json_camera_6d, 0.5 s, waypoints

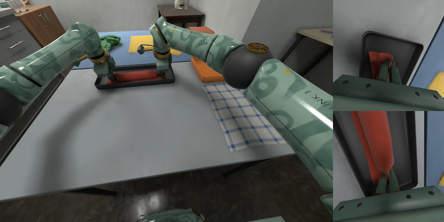R -29 -195 578, -6 34 94, -14 -93 33, 7. L -271 -168 554, -5 33 94, -14 -94 32, 6. Base. Camera 349, 0 -63 -78
{"right": {"position": [-0.029, -0.195, 0.578], "rotation": [-0.988, 0.115, -0.108, -0.145, -0.933, 0.329], "gripper": 0.007}, "left": {"position": [-0.271, -0.168, 0.554], "rotation": [-0.988, 0.118, -0.098, -0.143, -0.936, 0.322], "gripper": 0.006}, "base": [0.000, 0.000, 0.000]}

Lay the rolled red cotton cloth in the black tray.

{"right": {"position": [-0.028, -0.212, 0.554], "rotation": [-0.988, 0.115, -0.107, -0.144, -0.934, 0.328], "gripper": 0.040}, "left": {"position": [-0.271, -0.186, 0.530], "rotation": [-0.988, 0.119, -0.097, -0.143, -0.938, 0.314], "gripper": 0.040}, "base": [0.000, 0.000, 0.000]}
